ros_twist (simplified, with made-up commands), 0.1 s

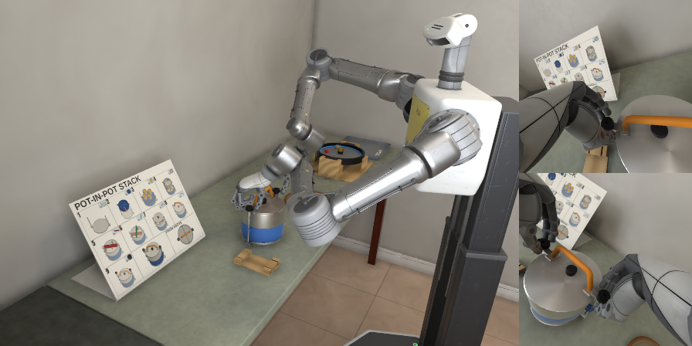R 539 -171 147, 3 13 -99, 98 -21 0, 30, tips 15 28 134, 26 74 135, 6 73 135, -11 44 71. L 617 -11 149, 2 -14 -99, -99 -12 0, 30, tips 15 -28 134, 25 -73 135, 7 -74 135, -11 -43 70. Base. Camera 439 1290 822, 10 -92 -39, -99 -13 4

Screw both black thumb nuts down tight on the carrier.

right_twist: {linear: {x: -0.002, y: -0.011, z: -0.003}, angular: {x: 0.02, y: 0.02, z: 0.86}}
right_gripper: {position: 0.026}
right_thumb: {thumb_x: -0.001, thumb_y: 0.033, thumb_z: -0.001}
right_index: {index_x: 0.001, index_y: -0.022, index_z: 0.000}
right_middle: {middle_x: 0.000, middle_y: -0.039, middle_z: 0.000}
right_ring: {ring_x: 0.000, ring_y: 0.000, ring_z: 0.000}
left_twist: {linear: {x: -0.006, y: -0.005, z: 0.000}, angular: {x: 0.01, y: -0.01, z: 1.07}}
left_gripper: {position: 0.027}
left_thumb: {thumb_x: -0.001, thumb_y: -0.034, thumb_z: 0.010}
left_index: {index_x: 0.000, index_y: 0.019, index_z: 0.000}
left_middle: {middle_x: 0.000, middle_y: 0.026, middle_z: 0.010}
left_ring: {ring_x: 0.000, ring_y: 0.001, ring_z: 0.009}
cmd_vel: {linear: {x: 0.000, y: 0.000}, angular: {z: 0.00}}
